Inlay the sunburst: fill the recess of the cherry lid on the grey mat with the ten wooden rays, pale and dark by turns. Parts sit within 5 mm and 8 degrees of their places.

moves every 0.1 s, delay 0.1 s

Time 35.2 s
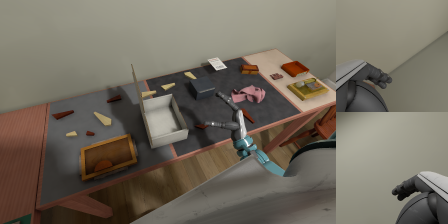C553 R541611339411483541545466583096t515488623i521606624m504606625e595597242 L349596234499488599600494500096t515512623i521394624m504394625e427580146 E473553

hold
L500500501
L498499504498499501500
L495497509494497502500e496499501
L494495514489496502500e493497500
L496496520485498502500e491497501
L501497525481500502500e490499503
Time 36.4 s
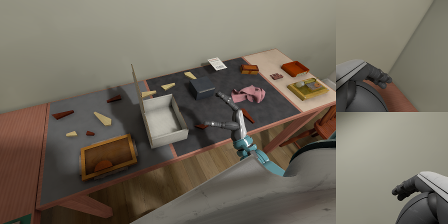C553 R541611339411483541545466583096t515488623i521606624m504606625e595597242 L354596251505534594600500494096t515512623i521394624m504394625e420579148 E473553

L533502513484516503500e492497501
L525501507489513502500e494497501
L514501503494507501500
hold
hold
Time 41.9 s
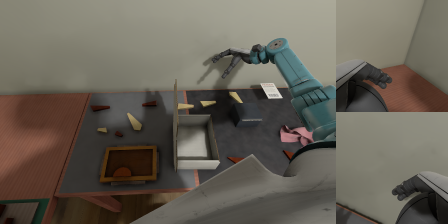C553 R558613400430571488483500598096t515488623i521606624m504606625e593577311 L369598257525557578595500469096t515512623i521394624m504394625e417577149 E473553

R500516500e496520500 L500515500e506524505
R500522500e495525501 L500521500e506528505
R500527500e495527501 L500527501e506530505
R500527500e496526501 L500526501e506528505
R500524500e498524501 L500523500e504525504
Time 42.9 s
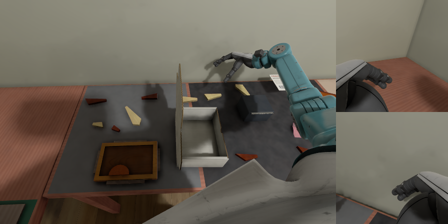C553 R560616396430571488483500598096t515488623i521606624m504606625e592581307 L371601253525557578595500469096t515512623i521394624m504394625e424583149 E473553

R500521500e499525501 L500521500e503522503
R500521500e499524501 L500521500e503522503
R500520500e500523500 L500519500e503522503
R500519500e500524500 L500519500e503522503
R500517500e500525500 L500518500e503522503
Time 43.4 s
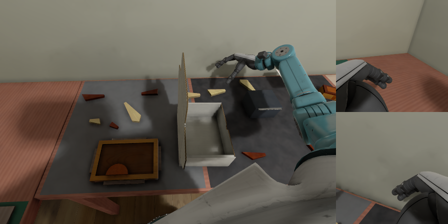C553 R562615393430571488483500598096t515488623i521606624m504606625e594582304 L373600250525557578595500469096t515512623i521394624m504394625e427582147 E473553

R499512500e501522500 L500512500e503520503
Re500512500 L500505500e502512503
Le502504501
hold
hold
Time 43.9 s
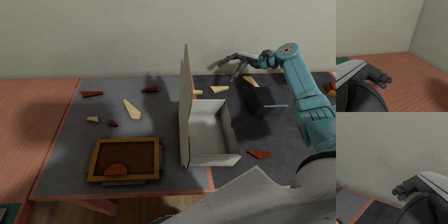C553 R563613391430571488483500598096t515488623i521606624m504606625e594584303 L374598248525557578595500469096t515512623i521394624m504394625e429584147 E473553

L500501500
hold
Rm500499500
Ri498500500m500488501
Ri496500500m500457488
Ri495500500m501443464
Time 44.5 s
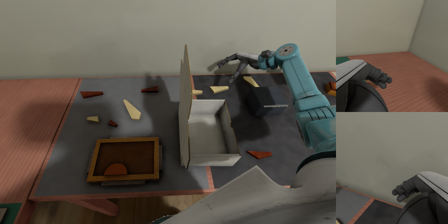C553 R563613391430571488482500598093t515488623i519606624m504587624e594584303 L374598248525557578595500469096t515512623i521394624m504394625e430584146 E473553

Rm502458455
Ri498500500m502482467
hold
Rm500498493
Rm500499495
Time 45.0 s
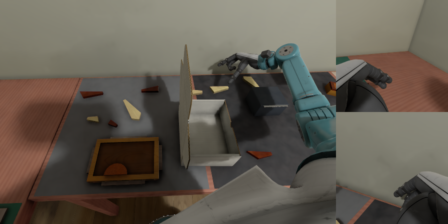C553 R563613391430571488483500598072t515488623i516605624m506544579e594584303 L374598248525557578595500469096t515512623i521394624m504394625e430584146 E473553

R502502500500500499500t500505501i500495501
R505507500501500496500t500510501i500490501
R509513501502500494500t500512501i500488501
R512518502502500491500t500513500i500487500
R512519502502499490500t500512500i500487500
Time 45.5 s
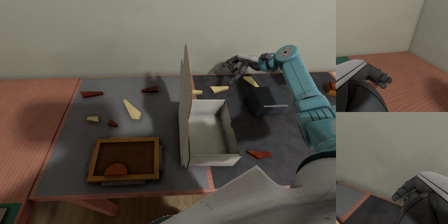C553 R566618392436576489482499598051t515501624i516591625m506543574e595583302 L374598248525557578595500469096t515512623i521394624m504394625e430584146 E473553

R509518501502499492500t500512500i500487500
R505513500502500494500t500513500i500487500
R502507500t500512500i500495500
R500502500500500499500i500495500
Rt500502500i500497500
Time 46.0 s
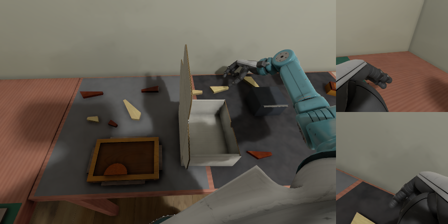C553 R569624392444582490482499598025t515519624i516576625m506543574e595584302 L374598248525557578595500469096t515512623i521394624m504394625e430584146 E473553

Rt500502500
Rt500507499i500492499m500500499
R496504499t500501500i500499500m500501500
R490510498
R486516498m500500501
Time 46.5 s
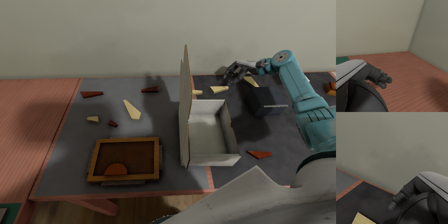C553 R568625392444582490482499598020t515523624i516571625m506544574e595584302 L374598248525557578595500469096t515512623i521394624m504394625e430584146 E473553

R485519498i499501500
R486520498
R490518498
R493514499
R496510499
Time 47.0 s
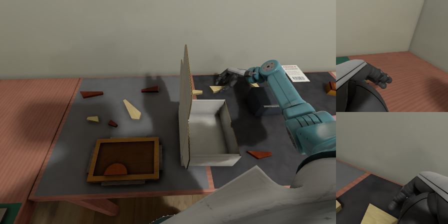C553 R561634391443582490482499598022t516521624i515572625m506543575e590588301 L374598248525557578595500469096t515512623i521394624m504394625e430584146 E473553

R497510498t499502500
Rt498505500i500496500
R498509498
Ri500496500
Rt497506500i500495500
hold
R498509498t497506500i500495500
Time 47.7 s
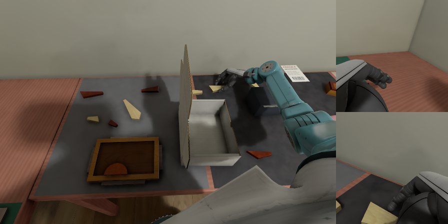C553 R561634391443582491482498598020t518522625i515570626m506543575e590588302 L374598248525557578595500469096t515512623i521394624m504394625e430584147 E473553

Rt497507499i500494500
Rt497508499i500494500
Rt497507499i500493499
Rt497502499i500496499
Rt498505498i501493498m500500498
Ri501492498m500500497
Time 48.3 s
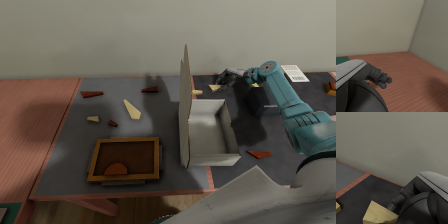C553 R561634392443582492482497598013t518527625i515567626m506543575e589589302 L374598248525557578595500469096t515512623i521394624m504394625e430584147 E473553

Rt498506499m500500497
Rm500500497
Rm500500497
hold
Rm500500497
hold
R499507497
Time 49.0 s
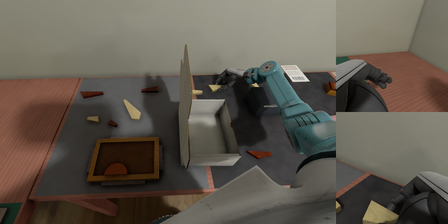C553 R561634392443582491482498598013t518527624i516566626m506544568e589588302 L374598248525557578595500469096t515512623i521394624m504394625e430584147 E473553

R499504497
R499499497
R499492498
R501481496500496500500t499504499i500494499m500501499
R504472493500491500500t501504499i500495499
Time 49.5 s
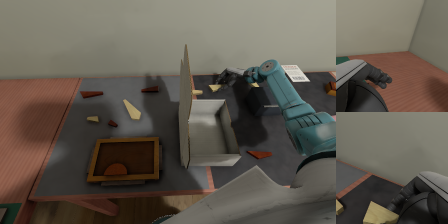C553 R560632390444582490481499598012t516527625i516566626m506544567e590588301 L374598248525557578595500469096t515512623i521394624m504394625e430584146 E473553

R508468486500487500500m500500501
R512468478500484500500
R516470471500483500500
R517473467499483500500
R518477465499483501500
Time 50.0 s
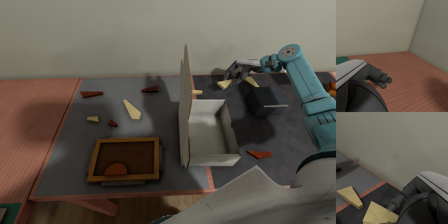C553 R567615377449582475455499589013t517527624i515566626m506544568e601582298 L374598248525557578595500469096t515512623i521394624m504394625e430584146 E473553

R518479464499483501500t501505499
R519481464500483500500t501506499i501494499
R518483464500483500500
R516486469499485500500t500506499m500500499
R512489476499488500500
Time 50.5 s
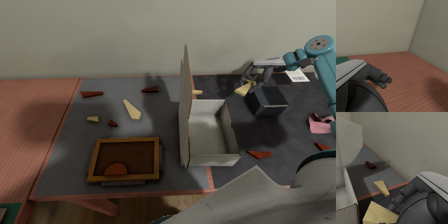C553 R577606359458582461431499572013t517527625i515566626m506544567e609577292 L374598248525557578595500469096t515512623i521394624m504394625e429584146 E473553

R507494486499493500500
R503498494t500504499i500495499
Rm500500501
hold
hold
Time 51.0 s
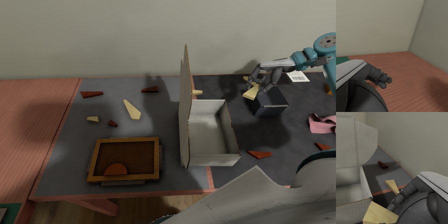C553 R579604355461582458427499568013t517527625i515566626m507544567e610576291 L374598248525557578595500469096t515512623i521394624m504394625e430584146 E473553

B499502500
B496508500
B490518500
B484530500
B480540500
B476548500
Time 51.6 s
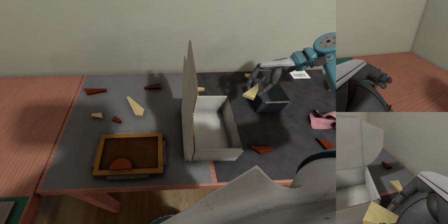C553 R579604355461582458427499568013t517527625i515566626m507544567e608576289 L374598248525557578595500470096t515512623i521394624m504394625e428584144 E473553

B473553500
B471556500
B471556500
B473554500
B476548500
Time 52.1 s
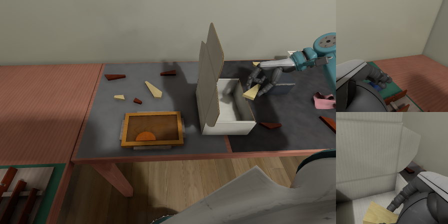C553 R579604355461582458427499568013t517527625i515566626m507544567e610576292 L374598248525557578595500469096t515512623i521394624m504394625e430584147 E473553

B479541500
B483531501
B489521501
B496509500
hold
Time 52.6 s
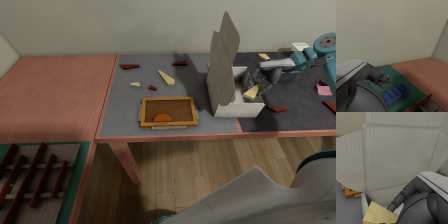C552 R579604355461582459427499568013t517527625i515566626m507544567e610577292 L374598248525557578595500469096t515512623i521394624m504394625e430584147 E473553

hold
hold
hold
hold
hold
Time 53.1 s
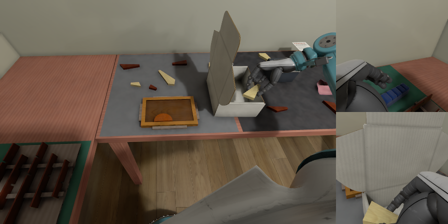C553 R579604355461582458427499568013t517527625i515566626m507544567e610576292 L374598248525557578595500469096t515512623i521394624m504394625e430584147 E473553

hold
hold
R498488499500495500500
R496475499501489500500
R495465499502483499500e505472519
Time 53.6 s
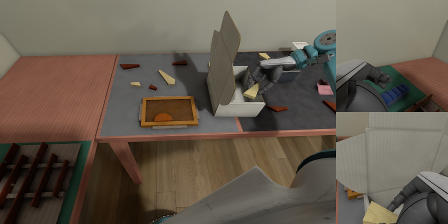C553 R578601355463582457424499564013t517527625i515566626m507544567e610576292 L374598248525557578595500469096t515512623i521394624m504394625e429584146 E473553

R493462498502479498500e507461522
R493460497503477498500e506457522
R493460497504477498500e501461520
R492460497506478499500e497468518
R492461496507479499500e493477518
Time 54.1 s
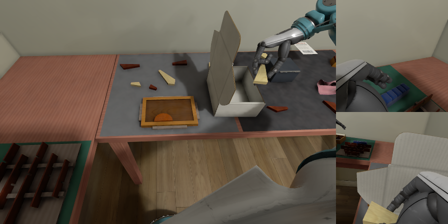C553 R576581353484586451405500531013t517527625i515566626m507544567e612558303 L374598248525557578595500469096t515512623i521394624m504394625e430584146 E473553

R491464496507480499500e490484517
R490466496506481499500e490482516
R490470497506483500500e494476512
R492474497506485501500e498473507
R493477497505487501500e499474504
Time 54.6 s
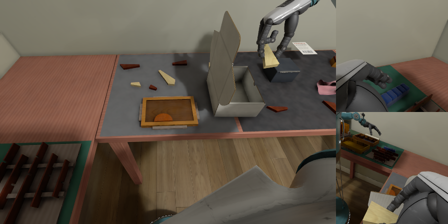C553 R571564352501591459400499497013t517527625i515566626m507544567e608546311 L374598248525557578595500469096t515512623i521394624m504394625e430584146 E473553

R492478497505487501500e498474504
R490478497505487501500e497474504
R489477496506486502500e495474503 Le500499499
R487475495506485502500e494472503 Le499499500
R484473495506482502500e491469504 Le500500500
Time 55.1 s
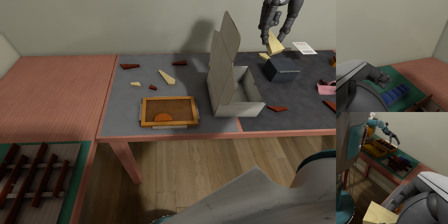C553 R567552350507595470404498472013t517527625i515566626m507544567e607533313 L374598248525557578595500469096t515512623i521394624m504394625e429584146 E473553

R480472494507480503500e487468506
R475473494507479503500e485470504
R470478493506479504500e482474507
R465487493505478504500e479481510
R463497494504478504500e478488512
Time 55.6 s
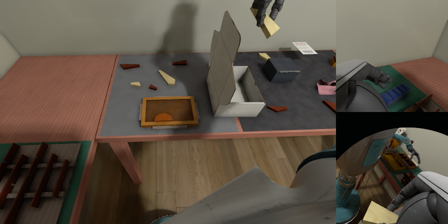C553 R552539347510599486423498436013t517527625i515566626m507544567e598515317 L374598248525557578595500469096t515512623i521394624m504394625e429584146 E473553

R463506494503478503500e477493513
R464513495502477503500
R465519496501477502500
R466523497500477502500
R468526497500477501500t501505499i501494499
